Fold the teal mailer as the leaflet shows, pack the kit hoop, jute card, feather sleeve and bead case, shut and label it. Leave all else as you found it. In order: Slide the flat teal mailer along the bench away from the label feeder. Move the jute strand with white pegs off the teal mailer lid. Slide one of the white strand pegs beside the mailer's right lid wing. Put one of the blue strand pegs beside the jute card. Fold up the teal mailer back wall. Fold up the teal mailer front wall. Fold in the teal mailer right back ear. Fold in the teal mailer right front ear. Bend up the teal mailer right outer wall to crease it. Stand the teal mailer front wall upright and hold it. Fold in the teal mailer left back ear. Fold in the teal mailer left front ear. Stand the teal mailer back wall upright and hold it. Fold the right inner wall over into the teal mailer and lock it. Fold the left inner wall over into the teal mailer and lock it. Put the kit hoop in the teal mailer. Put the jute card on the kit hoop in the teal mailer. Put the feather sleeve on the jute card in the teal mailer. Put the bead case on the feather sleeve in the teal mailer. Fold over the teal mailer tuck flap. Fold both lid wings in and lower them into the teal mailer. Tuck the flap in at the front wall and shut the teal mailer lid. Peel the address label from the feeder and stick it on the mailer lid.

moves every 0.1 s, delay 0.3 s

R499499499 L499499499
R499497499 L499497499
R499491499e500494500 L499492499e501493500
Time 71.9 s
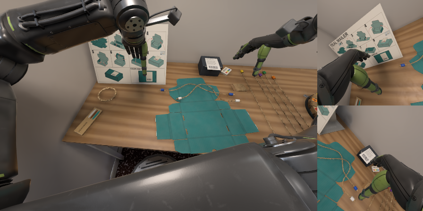C556 R594569354500600500476500597096t515488623i521606624m504606625r487607622l472604602e627569280 L486565348500600499523499403096t515512623i521394624m504394625r487393622l472396602e419528299 E487556

R499484499e500487500 L499485498e501485501
R500478499e500480500 L499478499e501479501
R499474499e501476500 L499474499e502477500
R499474499e501476500 L499474499e502478500
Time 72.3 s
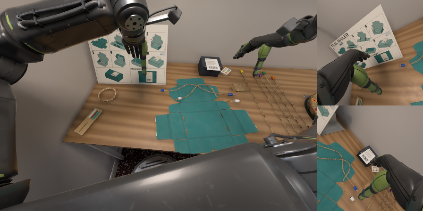C556 R594568354499600500476500597096t515488623i521606624m504606625r487607622l472604602e627568280 L486565348500600499523499403096t515512623i521394624m504394625r487393622l472396602e419528299 E487556

R499477498e500479500 L500477498e502479501
R499476498e500479500 L500477498e501478501
R499477499e500479500 L499478499e501478500
R499478499e500480500 L499478499e501479500
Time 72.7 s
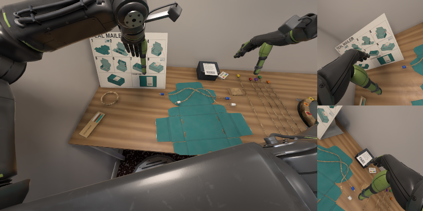C556 R594567354500600500476500597096t515488623i521606624m504606625r487607622l472604602e627567280 L486563348500600499524499403096t515512623i521394624m504394625r487393622l472396602e419527298 E487556

R499479499e500481500 L499479499e501480501
R499477498e500480500 L499478498e501479501
R499477498e500479500 L499478498e501479500
R499479499e500481500 L499479498e501480500
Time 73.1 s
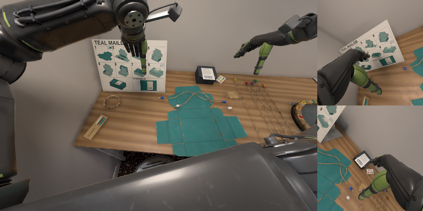C556 R594567354499600500476500597096t515488623i521606624m504606625r487607622l472604602e627568280 L486563348500600499524499403096t515512623i521394624m504394625r487393622l472396602e419528298 E487556

R500481499e499483500 L499481499e501481501
R500483499e498485499 L499483499e501482501
R499487498e498490499 L499488499e501486501
hold
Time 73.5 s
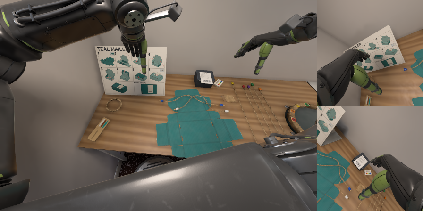C556 R594567354499600500476500597096t515488623i521606624m504606625r487607622l472604602e627567280 L486563348500600499523499403096t515512623i521394624m504394625r487393622l472396602e419527298 E487556

hold
hold
hold
hold
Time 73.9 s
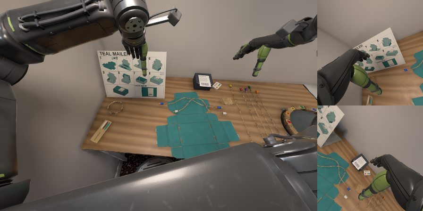C556 R594569354499600500476500597096t515488623i521606624m504606625r487607622l472604602e627569279 L486565348500600499523499403096t515512623i521394624m504394625r487393622l472396602e419528298 E487556

B499499499
B494495495
B486489488
B475481479
